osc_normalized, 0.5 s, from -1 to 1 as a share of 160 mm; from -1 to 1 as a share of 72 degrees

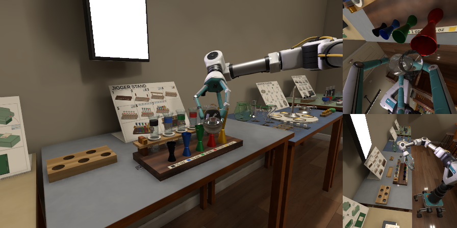R 472 -205 165, -44 62 -65, -76 -64 -10, 51, tips 0 -43 201, 21 17 201, -19 16 202. Base. Camera 145 302 308, 71 -67 -21, -69 -73 -3

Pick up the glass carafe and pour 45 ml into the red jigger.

[0.004, 0.000, 0.015, 0.018, 0.018, 0.000, 0.59, 0.000, 0.000, 0.000, 0.000, 0.000, 0.000, 0.000, 0.000, 0.000, 0.000, 0.000, 0.000]
